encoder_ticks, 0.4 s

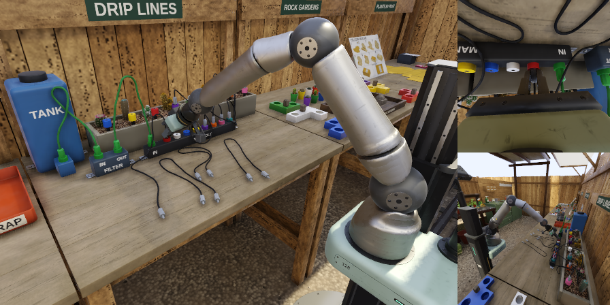R joints 64 33 -9 95 -14 6 22, 254 -673 70, 15 -72 -68, 98 21 0, 12. Torso joints 382. Camera 695 148 495, -58 -66 -48, -75 66 2
2778,2421,1946,3132,1887,2112,2300,12,382

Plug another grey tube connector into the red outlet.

2779,2420,1949,3127,1887,2122,2298,26,382
